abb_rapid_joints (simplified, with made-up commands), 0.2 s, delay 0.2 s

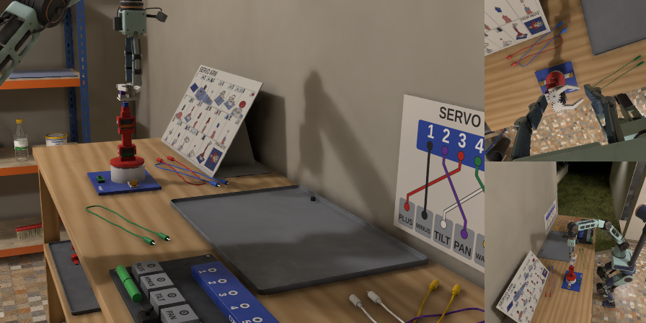R joints -19 39 31 47 -19 98 -135, 521 315 323, -1 0 -100, -6 -100 0, 89. Torso joints 287. Base. Camera 91 -1402 540, 39 88 -25, 91 -40 1
MoveAbsJ [-19.0,38.8,30.9,47.3,-18.8,98.1,-135.0], v10, fine, tool0;
g_MoveTo 88.8;
Set_torso [287.4];
Set_base [0.0,0.0,0.0];

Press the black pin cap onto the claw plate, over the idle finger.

MoveAbsJ [-16.0,41.8,28.7,41.7,-22.4,96.3,-140.8], v300, fine, tool0;
Set_base [0.0,-0.1,0.0];
